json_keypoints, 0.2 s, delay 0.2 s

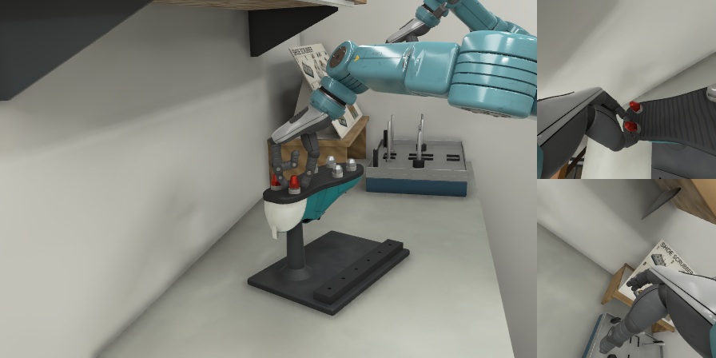R 532 -196 354, 0 0 -100, 100 0 0, 96, tips 15 -12 123, 21 106 124, 4 106 125. L 580 346 213, -1 0 -100, -89 -45 1, 10, tips 15 -29 124, 16 -65 125, 6 -44 68. Base. Camera 197 1125 470, 47 -84 -28, -88 -48 -5
{"right": {"points": [532.1, -195.5, 473.7, 474.1, -195.5, 353.7, 590.1, -195.6, 353.7], "thumb": [15.0, -12.0, 123.1], "index": [21.2, 105.6, 124.3], "middle": [4.0, 106.3, 125.3]}, "left": {"points": [580.9, 346.3, 332.6, 566.6, 339.3, 212.7, 593.4, 352.7, 212.5], "thumb": [14.7, -29.4, 123.8], "index": [15.8, -64.7, 125.4], "middle": [6.2, -44.2, 67.7]}, "base": [0.0, 0.0, 0.000]}

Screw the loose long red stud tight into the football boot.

{"right": {"points": [532.5, -195.7, 473.3, 474.4, -195.6, 353.3, 590.4, -195.6, 353.3]}, "left": {"points": [581.5, 346.3, 332.3, 578.0, 334.2, 212.4, 584.3, 358.4, 212.3], "thumb": [15.2, -30.8, 124.3], "index": [15.3, -62.4, 125.4], "middle": [6.2, -43.1, 73.9]}, "base": [0.1, 0.0, 0.000]}
